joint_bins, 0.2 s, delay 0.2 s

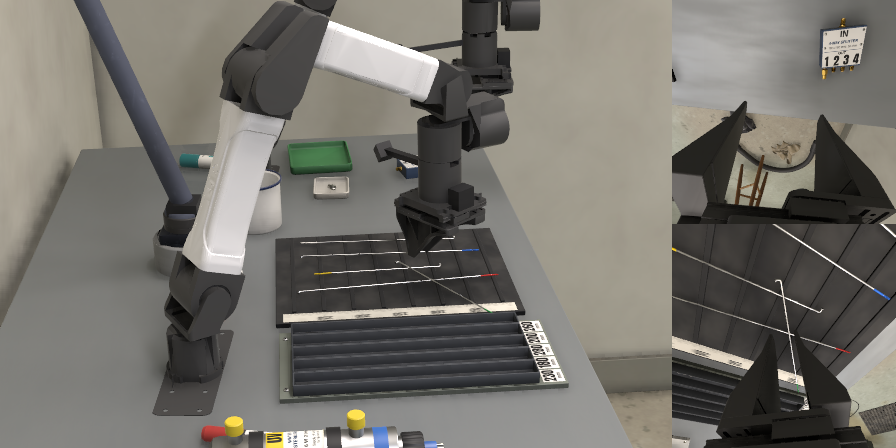R joints 33 21 94 64 90 80, 337 -66 907, 2 1 -100, 73 68 2, 22. L joints -1 24 75 81 88 0, 397 296 972, 0 -4 -100, 0 100 -4, 75. Camera 321 -1477 1570, -6 91 -41, 100 5 -3

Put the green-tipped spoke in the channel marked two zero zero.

128 128 128 128 128 131 74 128 128 128 128 128 128 255
